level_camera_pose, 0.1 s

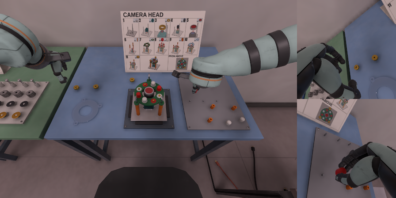R 192 392 324, 0 100 0, 58 0 82, 11, tips 13 28 104, 20 50 105, 6 51 105. L -284 305 315, 0 100 0, 35 0 -94, 25, tips 13 -13 91, 13 -66 91, 5 -36 63. Base. Head 0 48. Camera 508, 0 82 57, 100 0 0
R548598331500600500558500582011t500500500i500500500m500500500 L429576329500600500535500406025t500500500i500500500m500500500 B500500500 E500500

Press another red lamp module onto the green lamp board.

R537592328500600500558500581000t501512496i499495498m500494498
